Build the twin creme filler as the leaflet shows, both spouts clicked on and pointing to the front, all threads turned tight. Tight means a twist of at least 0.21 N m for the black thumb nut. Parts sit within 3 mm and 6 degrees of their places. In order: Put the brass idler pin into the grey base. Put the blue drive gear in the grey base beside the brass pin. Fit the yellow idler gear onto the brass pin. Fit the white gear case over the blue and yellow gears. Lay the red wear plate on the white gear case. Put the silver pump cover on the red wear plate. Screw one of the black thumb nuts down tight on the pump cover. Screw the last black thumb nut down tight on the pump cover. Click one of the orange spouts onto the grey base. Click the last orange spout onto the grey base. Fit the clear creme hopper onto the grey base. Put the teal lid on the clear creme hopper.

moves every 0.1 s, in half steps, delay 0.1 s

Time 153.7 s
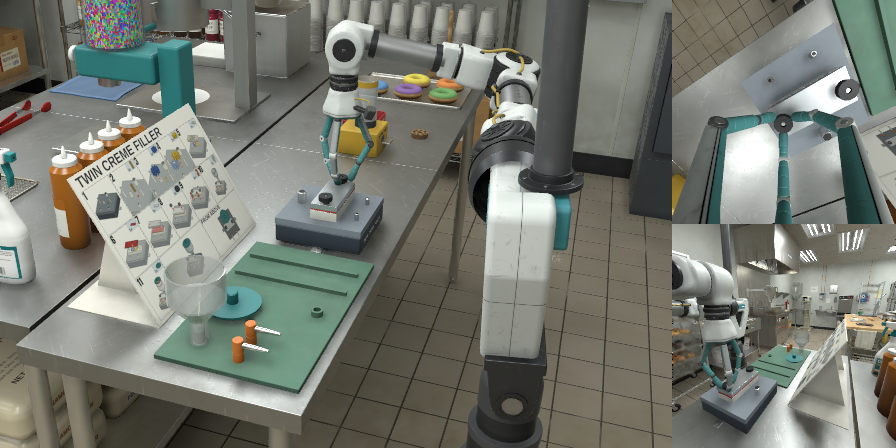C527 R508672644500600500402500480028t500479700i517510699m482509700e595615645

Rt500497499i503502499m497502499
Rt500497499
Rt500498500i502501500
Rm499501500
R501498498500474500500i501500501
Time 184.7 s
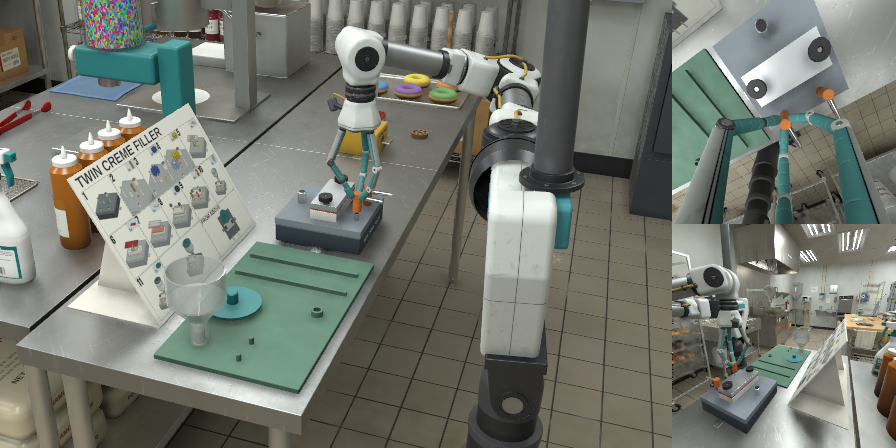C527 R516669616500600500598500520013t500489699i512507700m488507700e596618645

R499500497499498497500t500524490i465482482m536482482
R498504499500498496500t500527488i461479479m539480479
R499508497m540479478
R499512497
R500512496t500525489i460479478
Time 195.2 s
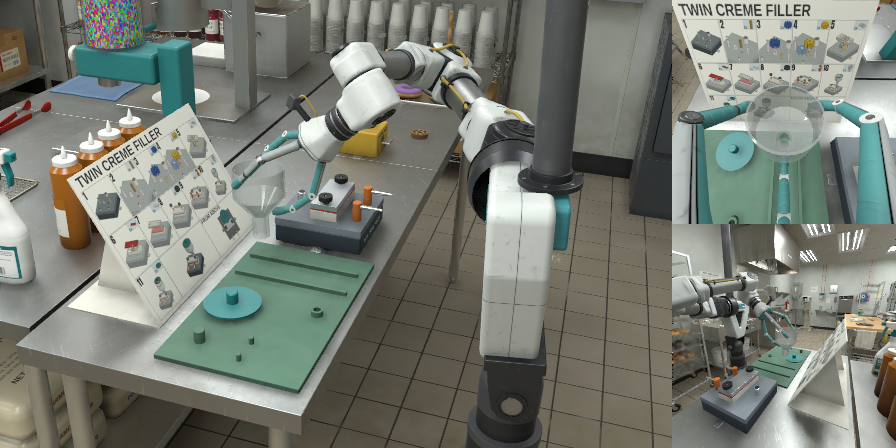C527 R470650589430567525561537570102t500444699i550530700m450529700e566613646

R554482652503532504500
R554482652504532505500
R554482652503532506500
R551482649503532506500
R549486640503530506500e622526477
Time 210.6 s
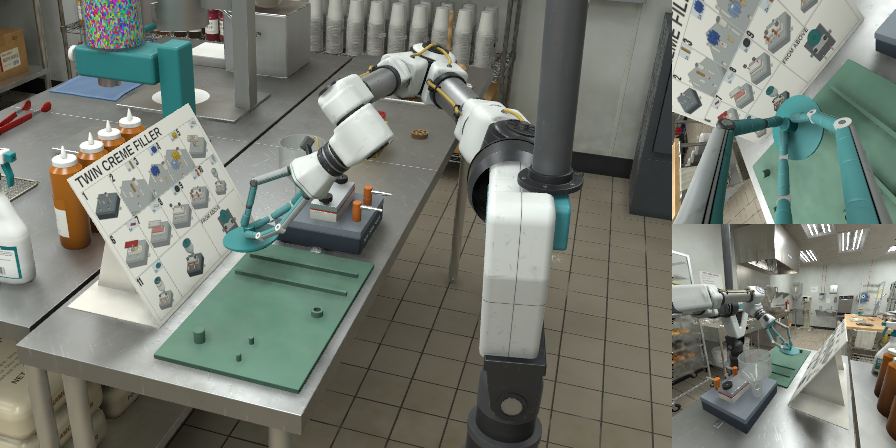C527 R467663577430569516568572486015t500492698i515508699m486507699e557611644

R546410630502538501500e617508518
R544410629504538502500e613508514
R544408629504538505500
R544408629506536506500i482493494m517493494
R543410630505536507500
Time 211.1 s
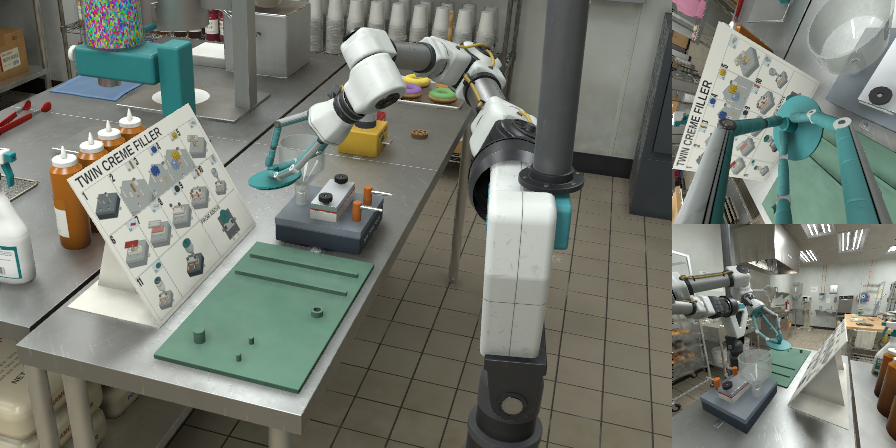C527 R476644605435568535561574470015t500491698i515508699m486507699e578612647

R542412632504536509500
R541420629506536510500
R538458619506532510500
R533504602506528510500
R524540570505520507500i482494493m518494493
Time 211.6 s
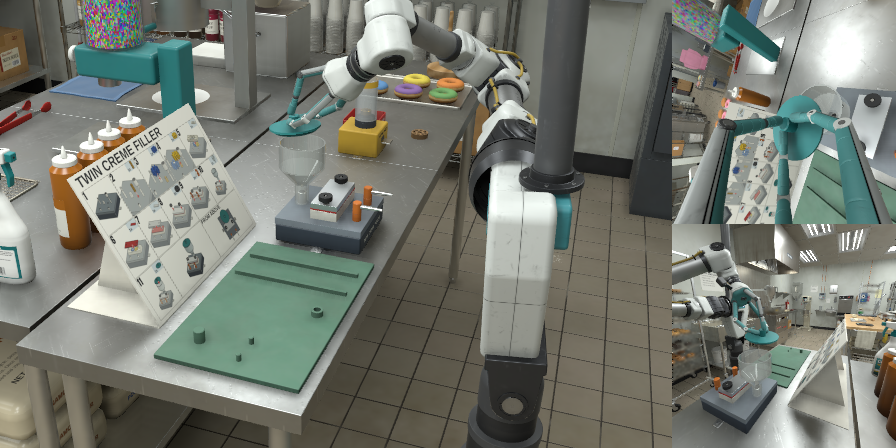C527 R484632632441562551548578460015t500492698i515508699m486507699e593617646

R516552538
R506542510
R503526499
hold
R502502496
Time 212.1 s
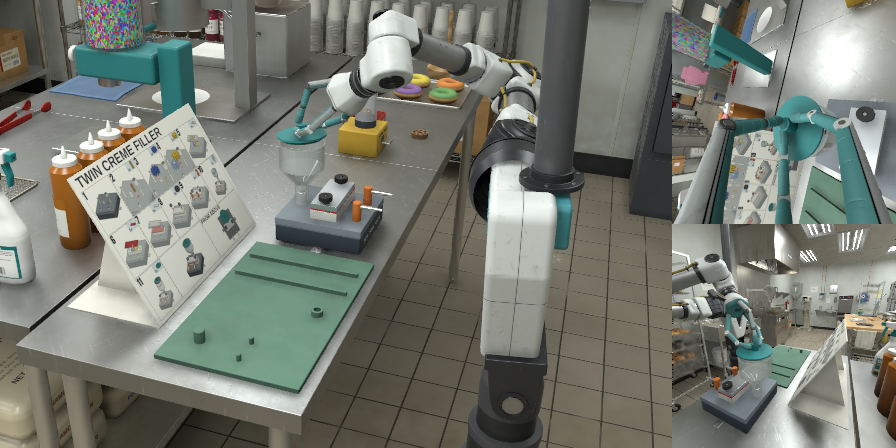C527 R486640637442560555544580459015t500492698i515508699m486508699e599620645

hold
hold
hold
R503498495503500504500
R505502491511500508500
R506504489514500512500
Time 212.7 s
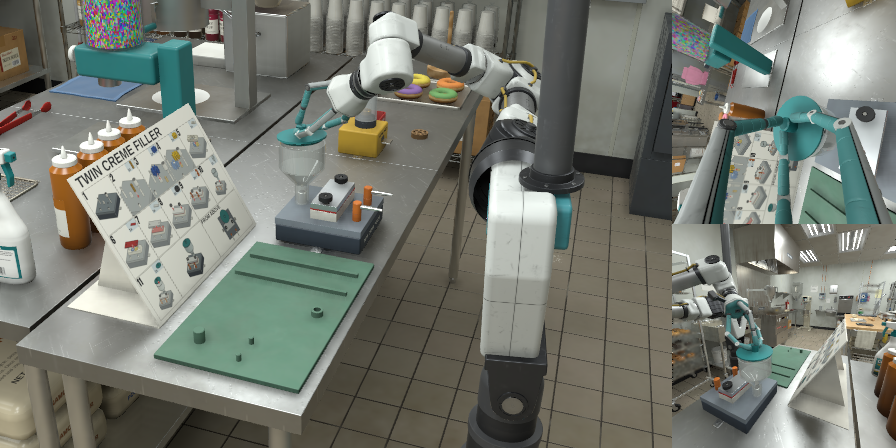C527 R486641637441559556543581460015t500492698i515508699m486508699e599621645

hold
R501504494
R500506496t500505498m519494493
R500508496
R502510496
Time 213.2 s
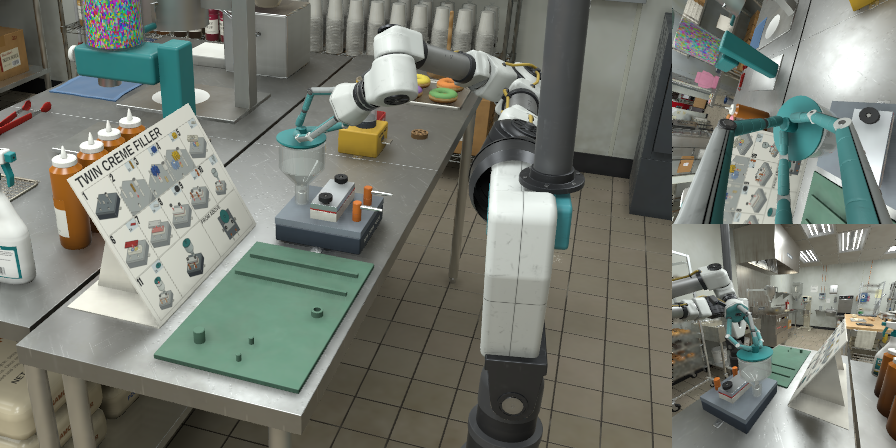C527 R486642637439554558540584464015t500492698i515508699m486508699e601621644

R502510496
R502510496t500504499
R502508496i481494493
hold
Rm519495493
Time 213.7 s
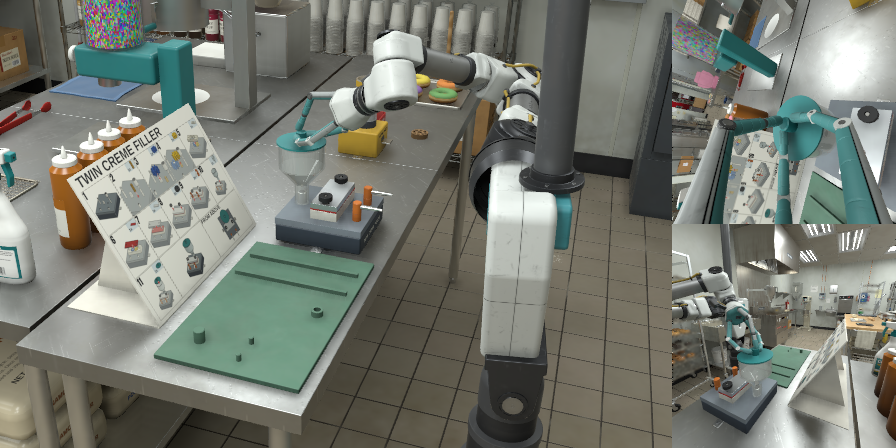C527 R486644637439553559539585464015t500491699i515508699m486507699e602622644

hold
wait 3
R501498498
R502496496t500504499i486496495m514496495
Rt500501500i495499499m505499499
Rt500499500i501500500m499500500
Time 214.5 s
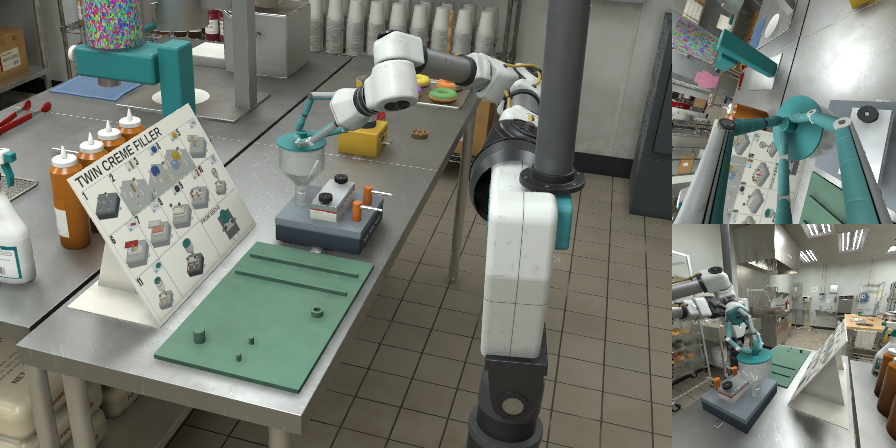C527 R486644637439554558539584464015t500491699i515508699m486507699e602622644

Rt500498500i501501500m499501500
Rt500498500i501501500m499501500
Rt500497500i501501500m499501500
Rt500493500i504503500m496503500
Rt500490500i506504500m494504500
Ri504504500m497503500
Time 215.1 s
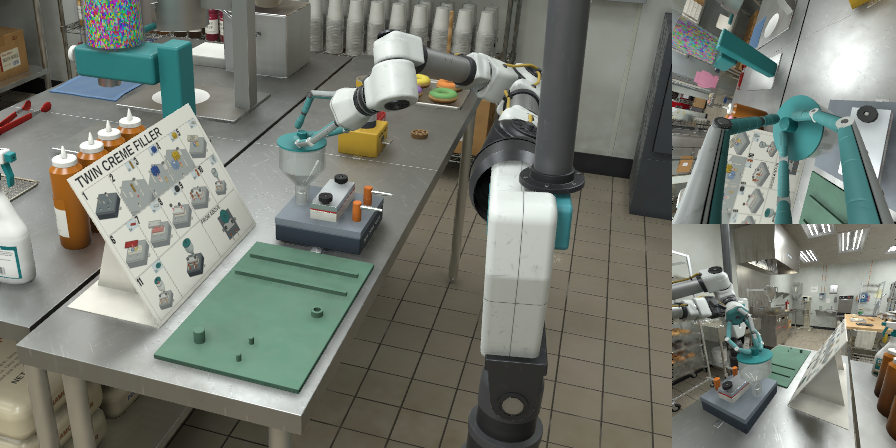C527 R486644637439554558540584464030t500482699i521511699m480510699e602622644

Rt500495501i501501500
Ri498499500
Ri498499500
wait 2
R516476484
R531456469t500497500i502502500m498501500
R548430453t500492500i507504500m493504500
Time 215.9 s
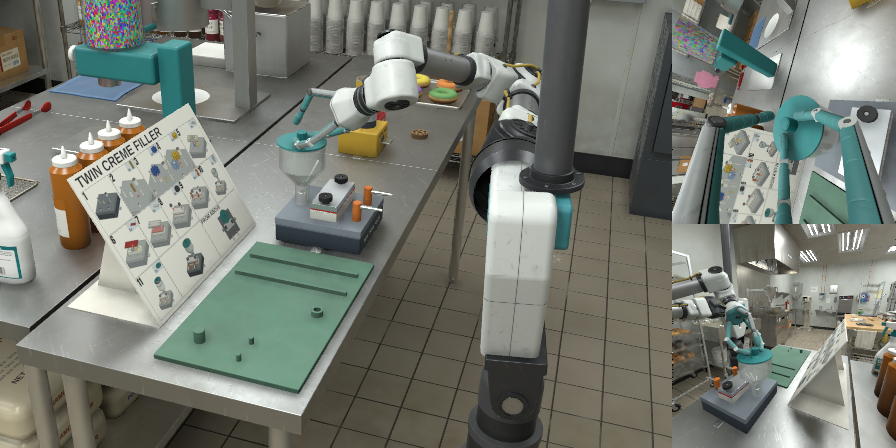C527 R487642636439554558540584464034t500476700i521512699m479512699e602621644

R556416444t500488500i511506500m489506500
R559404441
R559400441
R556410446m499501500
R547426455
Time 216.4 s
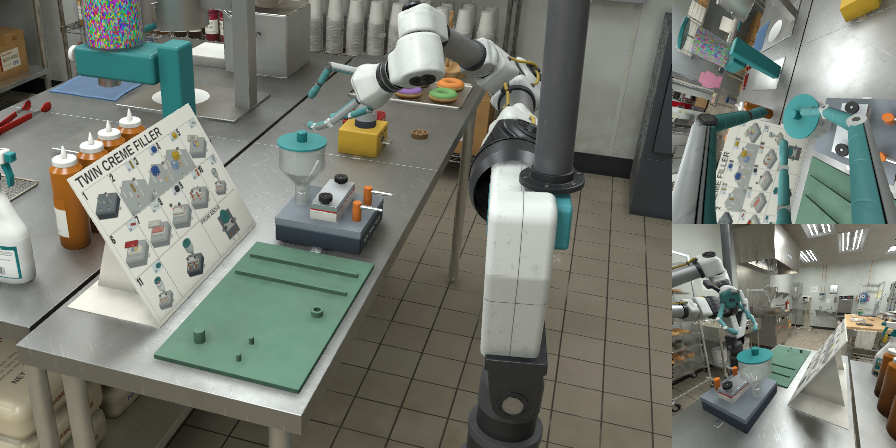C527 R498625625439554558539584464059t500464700i531518699m468518699e595617645

R532452470
hold
hold
hold
hold
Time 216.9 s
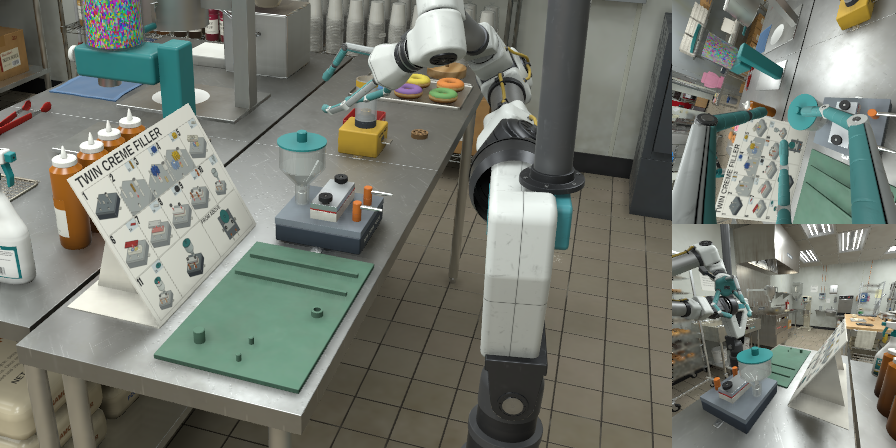C527 R503618621439554558540584464060t500464700i532518699m469518699e591614646

hold
hold
hold
hold
hold
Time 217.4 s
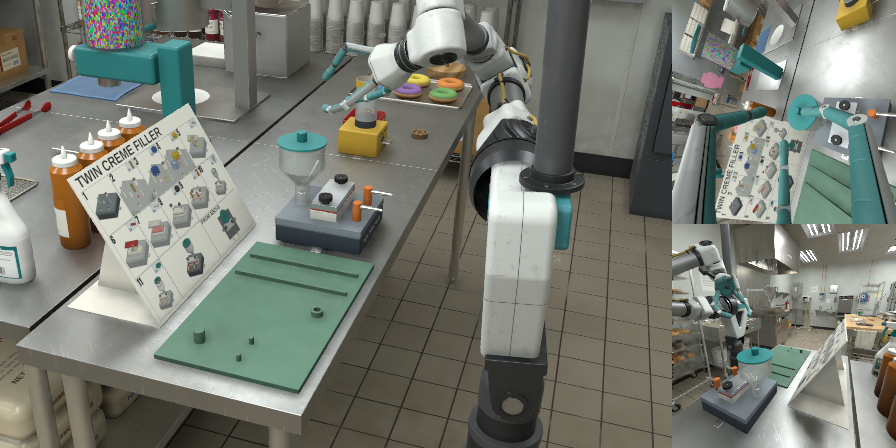C527 R503618621439554558540584464060t500464700i532518699m469518699e591614646

hold
hold
hold
hold
hold
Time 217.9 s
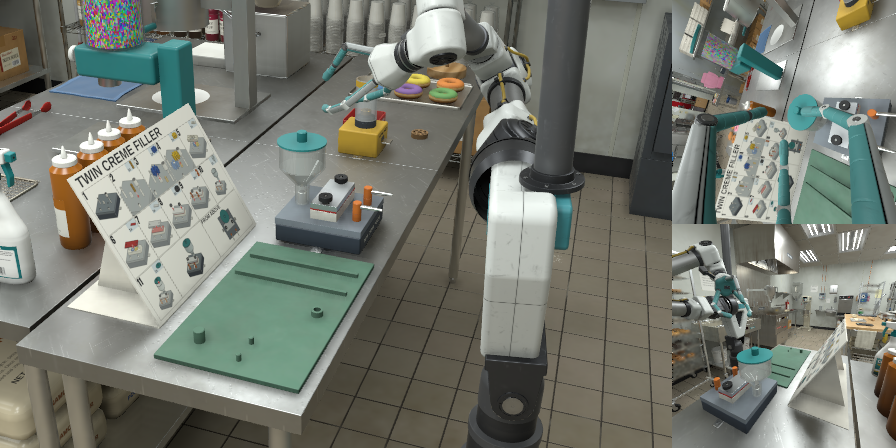C527 R503618621439554558540584464060t500464700i532518699m469518699e591614646

done
